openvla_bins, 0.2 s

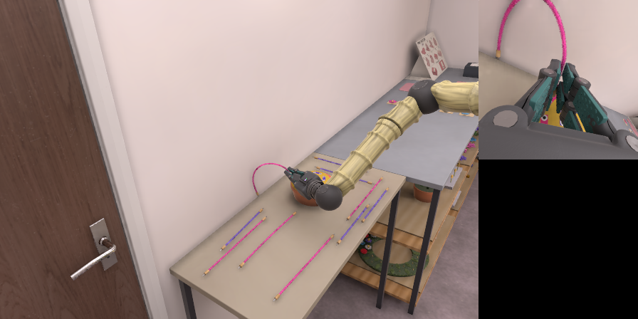R 199 58 1380, -38 -27 88, 72 -69 10, 7. Base. Camera 847, -8 -88 -48

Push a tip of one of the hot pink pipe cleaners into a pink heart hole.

128 129 137 128 128 128 0 128 128 128
